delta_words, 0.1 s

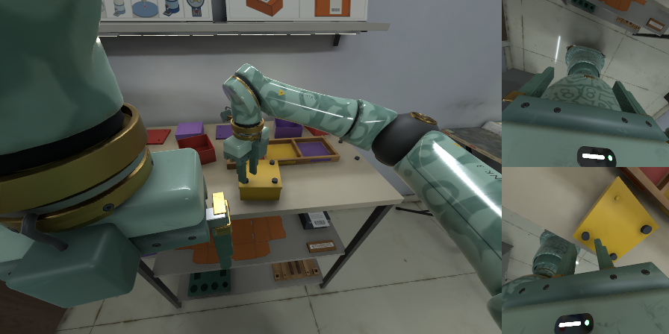R -8 317 346, 0 100 0, 62 0 78, 34. L -86 188 68, 0 100 0, 98 0 22, 110. Base. Head -13 40. Camera 415, 0 65 76, 100 0 0

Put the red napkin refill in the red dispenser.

R right 45 up 13 near 7 tipaway 0 L right 1 tipaway 0
